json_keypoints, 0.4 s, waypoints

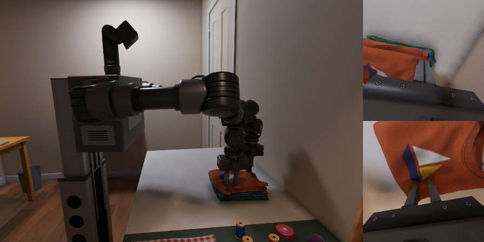R 529 -86 67, -1 12 -99, 99 10 0, 24. L 639 45 67, -5 -7 -100, 99 10 -6, 2. Base. Camera 361 -848 468, -3 98 -18, 100 3 -2
{"right": {"points": [530.8, -99.8, 186.0, 507.5, -88.2, 66.8, 551.4, -83.6, 66.9]}, "left": {"points": [645.1, 52.9, 186.2, 650.0, 45.7, 66.0, 627.7, 43.4, 67.3]}, "base": [0.0, 0.0, 0.000]}

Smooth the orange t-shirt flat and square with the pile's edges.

{"right": {"points": [531.2, -100.1, 183.7, 507.9, -88.3, 64.5, 551.8, -83.7, 64.6]}, "left": {"points": [645.4, 54.7, 191.0, 651.6, 49.1, 70.7, 629.1, 46.8, 71.8]}, "base": [-0.1, 0.0, 0.000]}
